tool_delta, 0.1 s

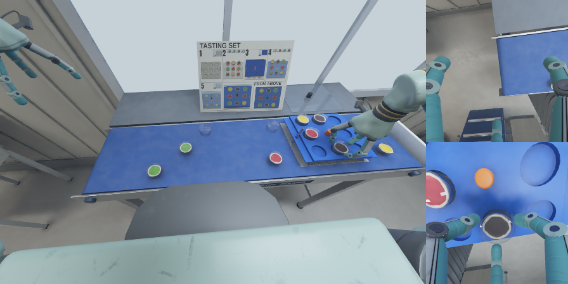R 476 427 290, 0 100 0, 79 0 -61, 58, tips 0 -37 146, 32 18 146, -33 18 146. L -495 235 384, 0 100 0, 89 0 47, 142, tips 0 82 147, 71 -41 147, -71 -41 147. Base. Camera 507, 0 81 58, 100 0 0

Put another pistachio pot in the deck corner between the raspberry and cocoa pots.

R484484472500500500519t500490500i508505500m492505500 L500500500 B500500500
